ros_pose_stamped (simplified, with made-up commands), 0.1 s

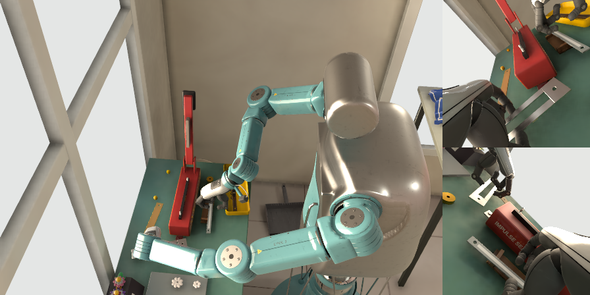R 445 -80 836, -1 0 -100, 100 3 -1, 15, tips 17 24 106, 18 64 107, 7 44 74. L 599 92 813, -6 -4 -100, -33 94 -2, 18, tips 17 -24 106, 17 -69 108, 6 -45 63. Base. Camera 309 914 2119, 8 -71 -70, -99 -11 0
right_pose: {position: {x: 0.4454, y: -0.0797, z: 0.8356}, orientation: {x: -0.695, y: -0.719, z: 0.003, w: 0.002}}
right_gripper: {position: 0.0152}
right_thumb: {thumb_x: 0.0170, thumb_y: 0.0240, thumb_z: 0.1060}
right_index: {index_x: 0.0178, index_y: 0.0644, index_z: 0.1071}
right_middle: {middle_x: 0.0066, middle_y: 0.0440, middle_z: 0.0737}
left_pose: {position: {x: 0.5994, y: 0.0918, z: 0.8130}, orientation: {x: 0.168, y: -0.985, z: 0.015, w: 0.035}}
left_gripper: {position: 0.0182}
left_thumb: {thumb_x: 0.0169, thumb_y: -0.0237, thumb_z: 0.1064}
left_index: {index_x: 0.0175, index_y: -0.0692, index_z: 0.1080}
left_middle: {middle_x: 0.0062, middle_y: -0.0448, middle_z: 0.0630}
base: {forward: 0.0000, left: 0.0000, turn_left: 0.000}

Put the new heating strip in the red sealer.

right_pose: {position: {x: 0.4517, y: -0.0798, z: 0.8323}, orientation: {x: -0.692, y: -0.722, z: -0.007, w: -0.010}}
right_gripper: {position: 0.0118}
right_thumb: {thumb_x: 0.0175, thumb_y: 0.0269, thumb_z: 0.1064}
right_index: {index_x: 0.0176, index_y: 0.0648, index_z: 0.1077}
right_middle: {middle_x: 0.0066, middle_y: 0.0440, middle_z: 0.0738}
left_pose: {position: {x: 0.5994, y: 0.0917, z: 0.8134}, orientation: {x: 0.169, y: -0.985, z: 0.015, w: 0.035}}
left_gripper: {position: 0.0031}
left_thumb: {thumb_x: 0.0169, thumb_y: -0.0296, thumb_z: 0.1044}
left_index: {index_x: 0.0190, index_y: -0.0601, index_z: 0.1047}
left_middle: {middle_x: 0.0062, middle_y: -0.0448, middle_z: 0.0629}
base: {forward: 0.0000, left: 0.0001, turn_left: 0.000}
